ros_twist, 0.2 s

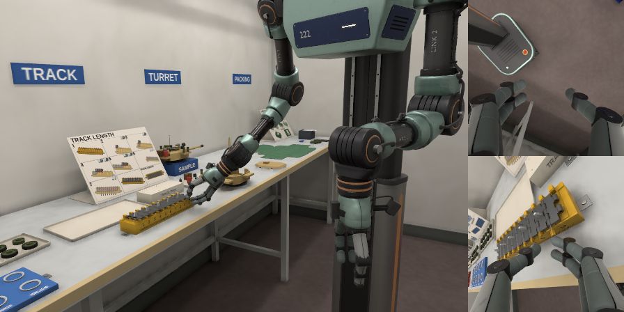R 289 -455 56, 60 -45 -66, -77 -9 -64, 15, tips 0 -16 145, 12 16 147, -12 15 146. L 333 236 102, -4 0 -100, 65 76 -2, 62, tips 0 40 146, 12 -39 147, -12 -39 147. Base. Camera 861 568 441, -59 -78 -20, -80 61 -3

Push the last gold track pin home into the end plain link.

right_twist: {linear: {x: 0.012, y: -0.038, z: -0.002}, angular: {x: 0.00, y: 0.00, z: 0.00}}
right_gripper: {position: 0.014}
right_thumb: {thumb_x: 0.000, thumb_y: 0.000, thumb_z: 0.000}
right_index: {index_x: 0.000, index_y: 0.000, index_z: 0.000}
right_middle: {middle_x: 0.000, middle_y: 0.000, middle_z: 0.000}
left_twist: {linear: {x: 0.001, y: -0.002, z: 0.000}, angular: {x: 0.00, y: 0.00, z: 0.00}}
left_gripper: {position: 0.061}
left_thumb: {thumb_x: 0.000, thumb_y: 0.000, thumb_z: 0.000}
left_index: {index_x: 0.000, index_y: 0.000, index_z: 0.000}
left_middle: {middle_x: 0.000, middle_y: 0.000, middle_z: 0.000}
cmd_vel: {linear: {x: 0.000, y: 0.000}, angular: {z: 0.00}}
